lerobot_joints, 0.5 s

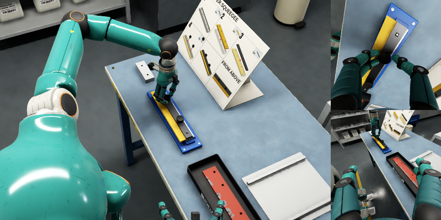R joints 30 32 -3 144 76 -82 81, 335 -46 242, 24 86 -45, 96 -26 2, 126, tips 0 -75 146, 12 74 147, -12 74 147. L joints 42 94 -45 101 -87 72 57, 395 479 71, 0 -2 -100, 79 61 -1, 28, tips 0 23 146, 12 -22 147, -12 -22 147. Torso joints 470. Base. Camera 178 -421 1120, 14 62 -77, 98 -22 1
{"right_j1.pos": 30.4, "right_j2.pos": 31.7, "right_j3.pos": -2.7, "right_j4.pos": 143.5, "right_j5.pos": 76.5, "right_j6.pos": -82.2, "right_j7.pos": 80.6, "right_grip.pos": 100, "right_thumb_x.pos": 0.0, "right_thumb_y.pos": -74.9, "right_thumb_z.pos": 145.6, "right_index_x.pos": 11.5, "right_index_y.pos": 73.6, "right_index_z.pos": 146.7, "right_middle_x.pos": -11.5, "right_middle_y.pos": 73.6, "right_middle_z.pos": 146.7, "left_j1.pos": 42.5, "left_j2.pos": 94.2, "left_j3.pos": -45.2, "left_j4.pos": 101.0, "left_j5.pos": -86.6, "left_j6.pos": 72.5, "left_j7.pos": 57.2, "left_grip.pos": 23, "left_thumb_x.pos": 0.0, "left_thumb_y.pos": 23.3, "left_thumb_z.pos": 145.9, "left_index_x.pos": 11.5, "left_index_y.pos": -22.4, "left_index_z.pos": 146.8, "left_middle_x.pos": -11.5, "left_middle_y.pos": -22.1, "left_middle_z.pos": 146.6, "t1.pos": 469.5, "forward.pos": 0.0, "left.pos": 0.0, "turn_left.pos": 0.0}

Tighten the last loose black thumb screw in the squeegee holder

{"right_j1.pos": 29.0, "right_j2.pos": 31.3, "right_j3.pos": -3.3, "right_j4.pos": 142.7, "right_j5.pos": 76.2, "right_j6.pos": -81.8, "right_j7.pos": 79.3, "right_grip.pos": 100, "right_thumb_x.pos": 0.0, "right_thumb_y.pos": -74.9, "right_thumb_z.pos": 145.6, "right_index_x.pos": 11.5, "right_index_y.pos": 73.6, "right_index_z.pos": 146.8, "right_middle_x.pos": -11.5, "right_middle_y.pos": 73.6, "right_middle_z.pos": 146.8, "left_j1.pos": 45.1, "left_j2.pos": 93.8, "left_j3.pos": -49.8, "left_j4.pos": 100.4, "left_j5.pos": -86.5, "left_j6.pos": 71.6, "left_j7.pos": 120.6, "left_grip.pos": 22, "left_thumb_x.pos": 0.0, "left_thumb_y.pos": 22.5, "left_thumb_z.pos": 145.7, "left_index_x.pos": 11.5, "left_index_y.pos": -22.3, "left_index_z.pos": 146.7, "left_middle_x.pos": -11.5, "left_middle_y.pos": -22.2, "left_middle_z.pos": 146.5, "t1.pos": 473.8, "forward.pos": 0.0, "left.pos": 0.0, "turn_left.pos": 0.0}
